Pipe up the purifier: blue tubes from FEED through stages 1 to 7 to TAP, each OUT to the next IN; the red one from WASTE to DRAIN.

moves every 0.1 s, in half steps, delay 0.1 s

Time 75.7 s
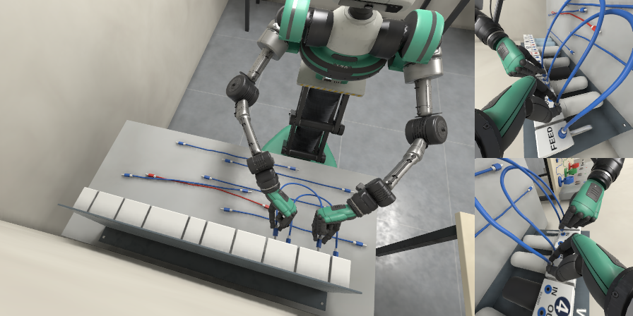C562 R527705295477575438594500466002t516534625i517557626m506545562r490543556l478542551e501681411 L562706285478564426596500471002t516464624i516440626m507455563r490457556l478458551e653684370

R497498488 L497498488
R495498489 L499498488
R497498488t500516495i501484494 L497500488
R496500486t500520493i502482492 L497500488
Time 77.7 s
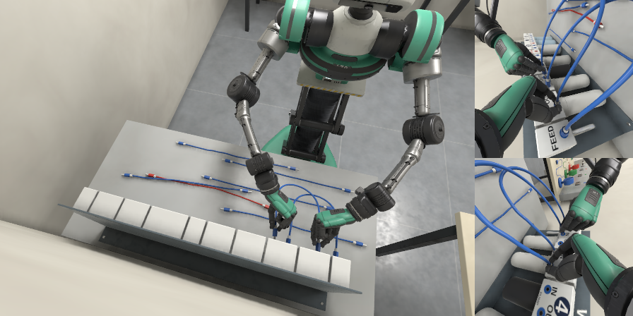C562 R528705296478576439594500467002t516533625i516554625m506545562r490543556l478542551e501681411 L561706283478563426596500471000t518462624i516440626m507455563r490457556l478458551e650683370

R501500502
hold
hold
Lt498474488
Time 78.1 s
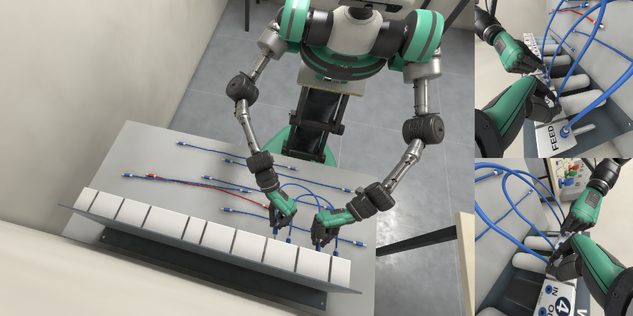C562 R528705296478576439594500467002t516532625i516555626m506545562r490543556l478542551e500681412 L561706283478563426596500471000t518462624i516440626m507455563r490457556l478458551e650682370

hold
hold
hold
hold
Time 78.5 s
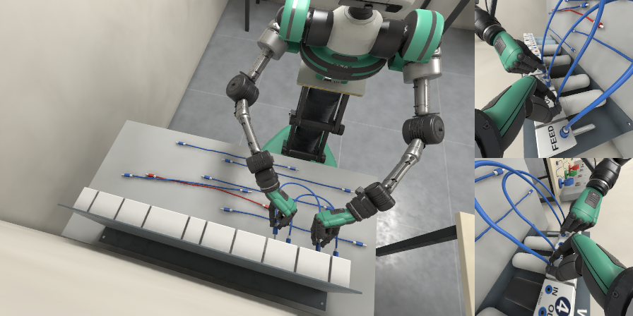C562 R528705296478576439594500467002t516532625i516555626m506545562r490543556l478542551e500681412 L561706283478563426596500471000t518462624i516440626m507455563r490457556l478458551e650683370

hold
R501502498496504501500
R502504499492506502500
R504506501485510504500
R506508500481510505500
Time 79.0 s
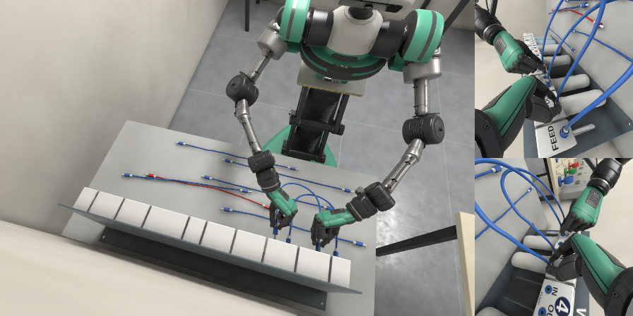C562 R528705296476573437593500464002t516532625i516555626m506545562r490543556l478542551e499683414 L561706283478563426596500471000t518462624i516440626m507455563r490457556l478458551e650683370

R506508498483510505500
R504504499486508504500
R502502499
hold
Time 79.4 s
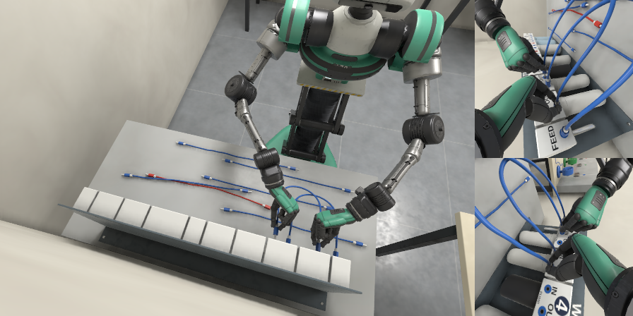C562 R529706296469565430591498458002t516532625i516555626m506545562r490543556l478542551e499687417 L561706283478563426596500471000t518462624i516440626m507455563r490457556l478458551e650683370

Lt497474488i505529486
hold
hold
R499500496500502500500
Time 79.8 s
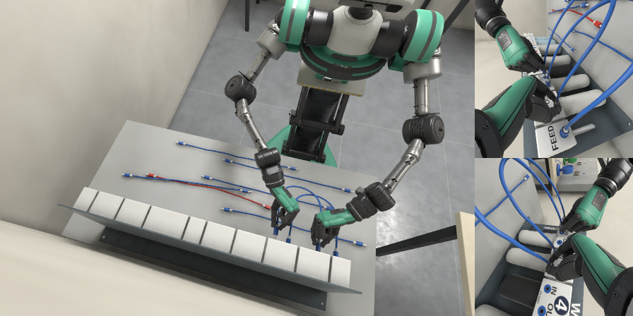C562 R529706296469565430591498458002t516532625i516555626m506545562r490543556l478542551e499687417 L561706283478563426596500471000t517463624i516440626m507455563r490457556l478458551e650683370

R500502494498502501500
R500502492498502501500
R497502490
R497500488500502500500
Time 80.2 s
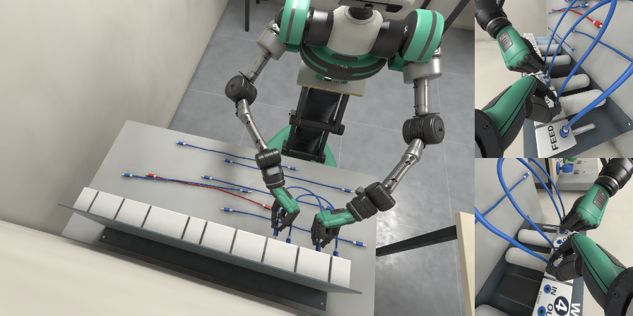C562 R529707295468564430590498457002t516532625i516555626m506545562r490543556l478542551e499687416 L561706283478563426596500471000t517463624i516440626m507455563r490457556l478458551e650683370

R496500486
R498500486
R499498488
R498500492t500519494i503484494
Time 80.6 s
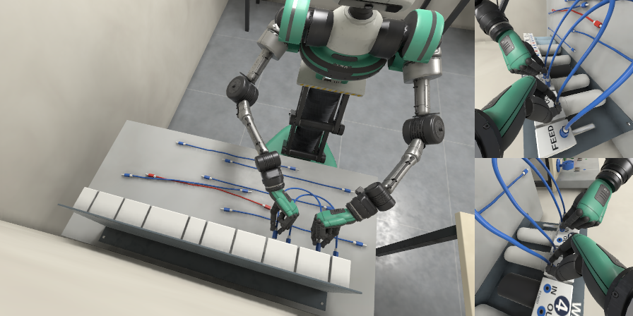C562 R528707293468564431590498456002t517532625i516555626m506545562r490543556l478542551e501686414 L561706283478563426596500471000t517463624i516440626m507455563r490457556l478458551e650683370

Rt500522492i504482492
Rt500525491i504479491
Rt500527490i500477489
Rt501528488i496478488
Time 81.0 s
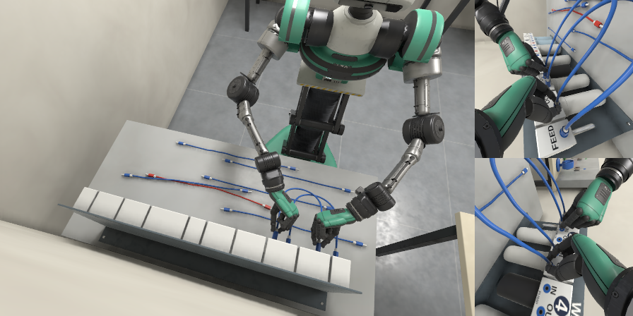C562 R528707293467564431590498456000t516534625i522552625m506545562r490543556l478542551e501686414 L561706283478563426596500471000t517463624i517440626m507455563r490457556l478458551e650682370

Rt504531487i503473486
R496498493t504531487 L498502494
hold
hold
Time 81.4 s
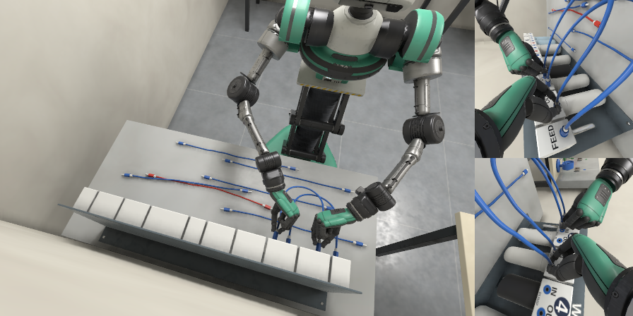C562 R528707293468564431590498456000t514534625i517552625m506545562r490543556l478542551e501686414 L561706283478563426596500471000t516463624i517440626m507455563r490457556l478458551e650682370

hold
hold
R491500488498496501500 L499502490500502500500
R488502485498492501500 L498504484500506500500
